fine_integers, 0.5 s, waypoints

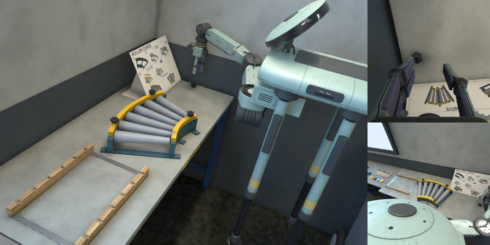R 656 -455 921, 0 2 -100, 8 100 2, 52. Base. Camera 73 1287 1668, 28 -80 -53, -90 -41 14
65551,-45462,92054,-1241,-31334,-309,5172,0,0,0

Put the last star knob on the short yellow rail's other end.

66980,-49202,84654,626,-31384,39,5172,4,16,0
